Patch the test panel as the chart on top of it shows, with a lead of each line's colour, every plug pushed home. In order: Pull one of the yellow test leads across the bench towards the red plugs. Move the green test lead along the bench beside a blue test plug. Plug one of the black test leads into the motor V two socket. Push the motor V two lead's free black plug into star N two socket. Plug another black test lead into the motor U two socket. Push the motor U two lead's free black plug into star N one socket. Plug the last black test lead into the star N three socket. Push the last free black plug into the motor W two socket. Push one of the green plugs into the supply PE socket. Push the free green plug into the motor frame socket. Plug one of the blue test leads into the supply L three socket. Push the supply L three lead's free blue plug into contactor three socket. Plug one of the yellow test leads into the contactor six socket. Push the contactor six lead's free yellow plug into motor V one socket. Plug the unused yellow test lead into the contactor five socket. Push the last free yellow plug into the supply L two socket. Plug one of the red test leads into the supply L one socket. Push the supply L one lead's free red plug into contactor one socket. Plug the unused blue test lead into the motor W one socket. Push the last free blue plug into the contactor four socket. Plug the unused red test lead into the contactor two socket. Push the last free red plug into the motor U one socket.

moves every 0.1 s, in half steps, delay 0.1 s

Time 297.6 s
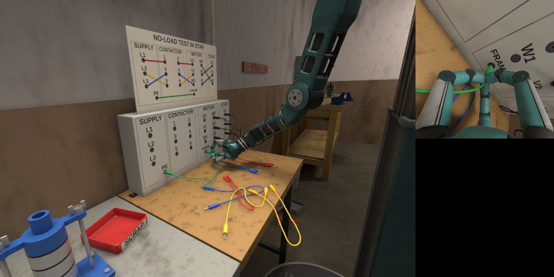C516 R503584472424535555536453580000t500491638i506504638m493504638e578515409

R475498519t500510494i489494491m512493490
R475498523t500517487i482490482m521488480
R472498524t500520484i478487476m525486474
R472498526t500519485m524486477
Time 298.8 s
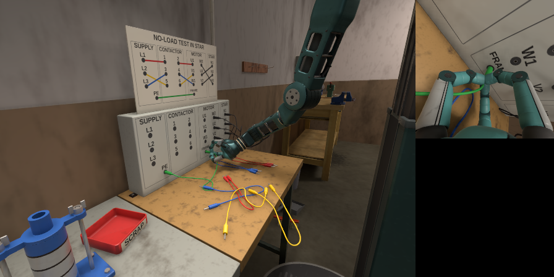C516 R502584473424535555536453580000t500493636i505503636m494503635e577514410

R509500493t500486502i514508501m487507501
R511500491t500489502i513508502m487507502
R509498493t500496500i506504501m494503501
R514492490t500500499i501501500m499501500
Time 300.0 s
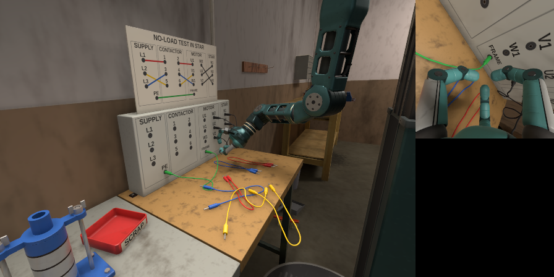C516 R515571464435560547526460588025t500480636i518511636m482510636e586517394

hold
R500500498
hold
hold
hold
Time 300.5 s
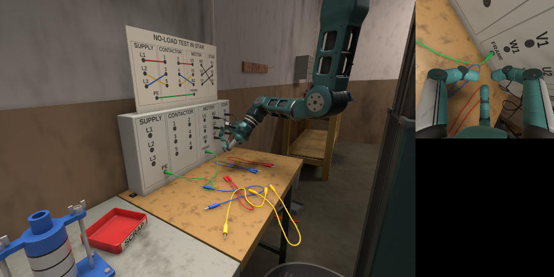C516 R517570462438565545525462589025t500480636i518511636m482510636e586517394

hold
B496500500
B485500500
B469500500
B454500500
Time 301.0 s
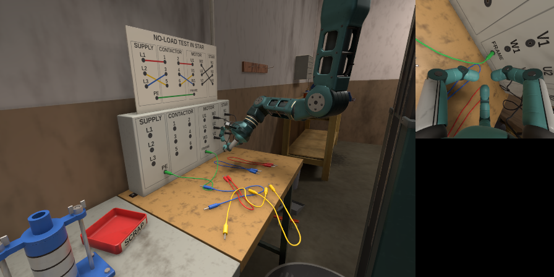C516 R518570462438565545525462589025t500480636i518511636m482510636e588517392

B445500499
B441500499
B444500499
B453500499
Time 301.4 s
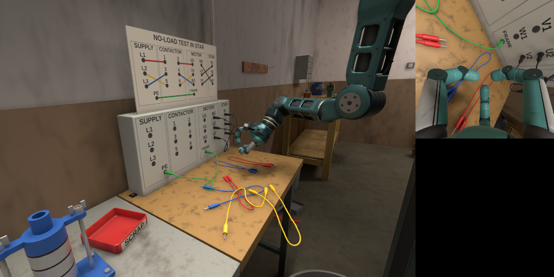C516 R536569449438564545525462589025t500480636i518511636m482510636e605517380

B468500499
B484500500
hold
hold
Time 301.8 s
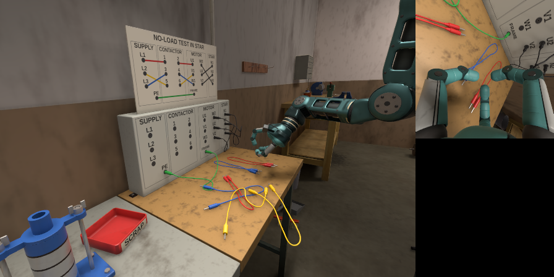C516 R549569440438564545525462589025t500480636i518511636m482510636e617517372

hold
hold
hold
hold
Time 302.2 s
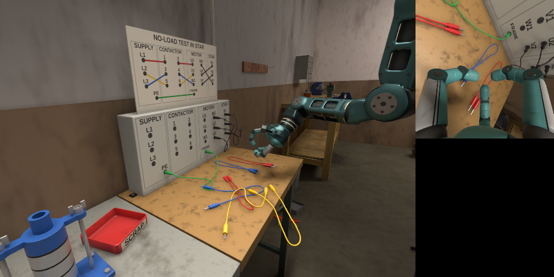C516 R548570441438565545525462589025t500480636i518511636m482510636e617517372

hold
hold
R505488480498504498500
R512474453497508495500
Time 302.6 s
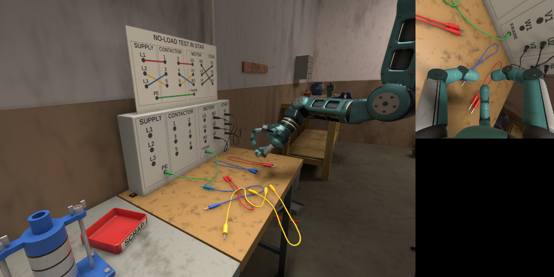C516 R548570441438565545525462589025t500480636i518511636m482510636e617517372

R507476418493516491500
R496486395489524488500
R487500387488526486500
R480510394487524488500
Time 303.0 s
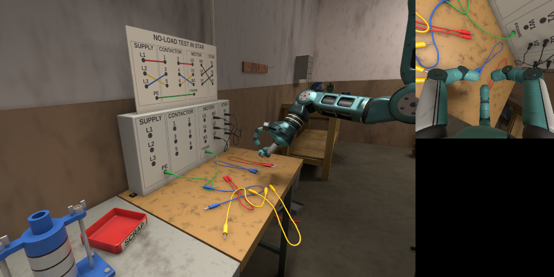C516 R549566426447570548532464588025t500480636i518511636m482510636e624517361

R477520404485524490500
R477528406485524490500
R475540406483524490500
R474550408483524490500
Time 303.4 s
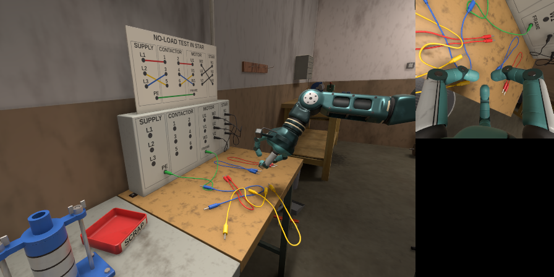C516 R545569406463578549545469584025t500480636i518511636m482510636e633516362

R481554431487520492500
R490552458491514495500
R497534481
hold
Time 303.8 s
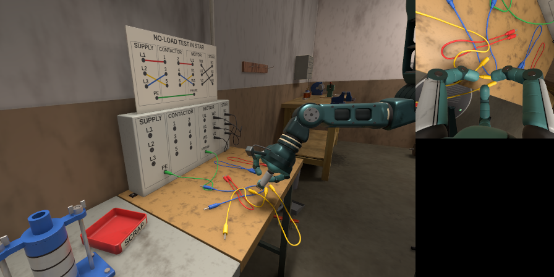C516 R542581391475585547555473579025t500480636i518511636m482510636e630516367

hold
hold
hold
R489512519500488500500
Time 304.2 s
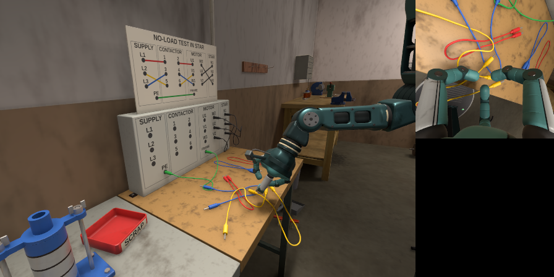C516 R542582391475585546555473579025t500480636i518511636m482510636e630516367

R481524538500474500500
R477530547500468500500
R478530545500466500500
R478530545500466500500
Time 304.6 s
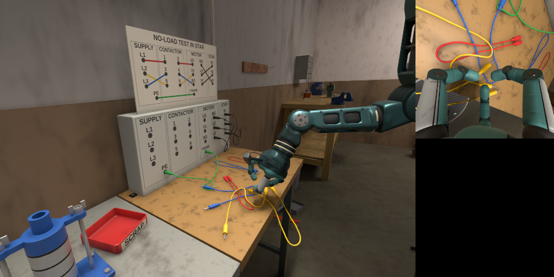C516 R538586398467585541541473587025t500480636i518511636m482510636e623517367

R478528543500468500500
R484528528500480500500
R490526513
R497524504
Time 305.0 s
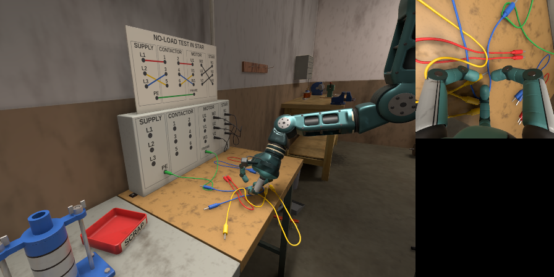C516 R534592405460585535525474593025t500480636i518511636m482510636e616517371

R500518500t500502500i498499500m502499500
R500514500t500504500i496498500m504498500
R500510500t500504500i496498500
R500510500t500504500i496498500m504498500
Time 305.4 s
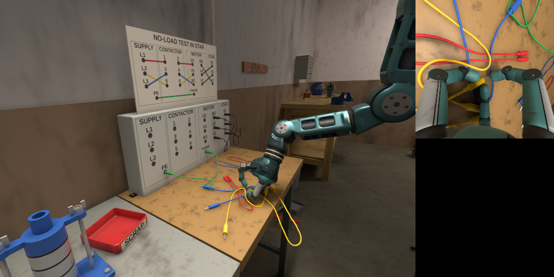C516 R534595405460585535525473593019t500482636i516509636m484509636e614517372

Rt500503500i496498500m504498500
Rt500503500i496498500
Rt500498500i496498500m499501500
Ri496498500
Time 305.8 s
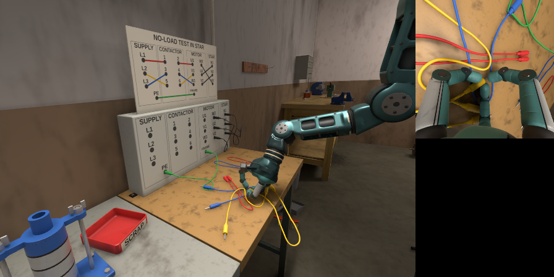C516 R534596405461585535524473593012t500486636i512507636m486508636e614517372

Ri496498500
Ri496498500m499501501
Ri496497500
Ri496497500
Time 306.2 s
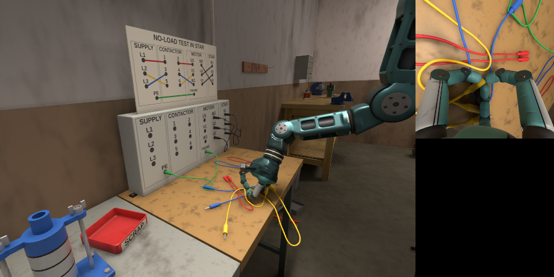C516 R534596405461585535524473593010t500485635i507504637m486508635e614517372

R500506500i496497500
R500504500t500500501i498499498m500500501
R500500500t500503500i496498496m503498499
Ri496498496
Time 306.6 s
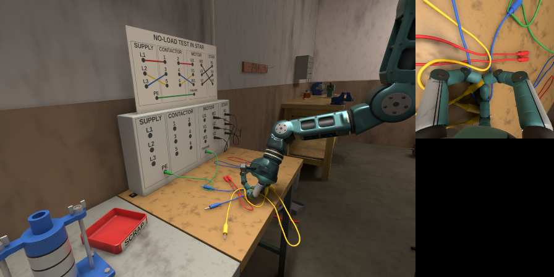C516 R534596405461585535524473593008t500484635i505503637m486508635e614517372

R500498500t500503499i496498497m504498498
Rt500504498i496497497m505497497
Ri495497497m506497497
Rt500504498i495497497m505497497
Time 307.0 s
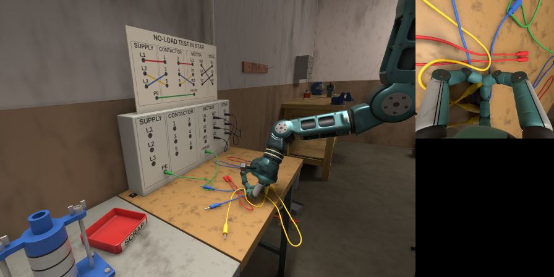C516 R534595405460585535524473593003t500487635i502501634m488507635e614517372

Rt500504498i495497497m505497497
Rt500505498i494497496m506497497
Rt500504498i495497497m505497497
Rt500502499i498499499m502499499
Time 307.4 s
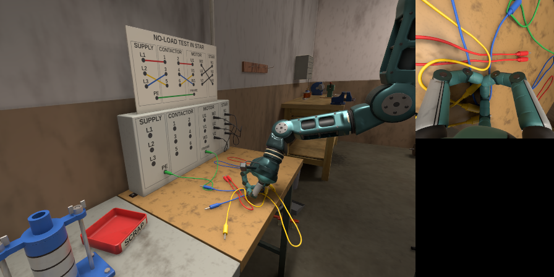C516 R534595405460585535525473593000t500488635i501501634m489506634e614517372

Rt500500501i500500501m500500501
R500496500t500502499i498499499m503498499
R500490500i497498498
R500482500t500504498i496498497m505497497
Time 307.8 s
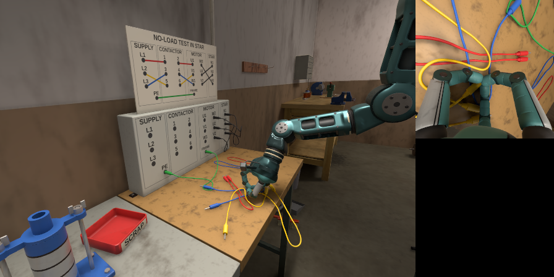C516 R534595405460585535524473593001t500487636i501501635m489506635e615517371

R501478508
R506486531500506500500t500504501i499499502m503498501
R508496558500514500500t500504501
R509502570500518500500t500505500i502501501m504498501
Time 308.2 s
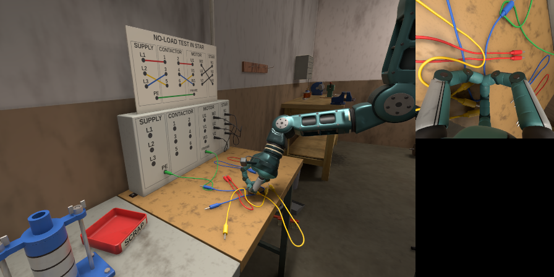C516 R534591407461585535526473593000t500488636i501501636m490506636e615517371

R508502574500518500500t500507499m505497499
R510502572500516500500m506496498
R509502564500514500500t500503497i498499497m504498497
R507510539500510500500t500504496i496498496m504497496
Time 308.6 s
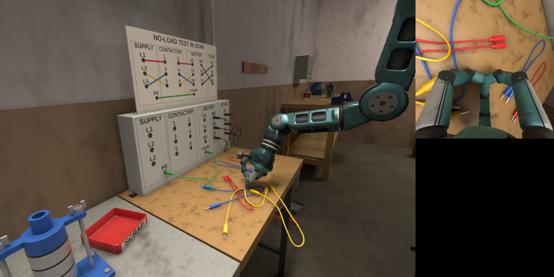C516 R536592422465585539537474589000t500491639i505503638m492505638e611517375

R502516514
R500516500t500504497i497498497
R498510500t500503497
hold
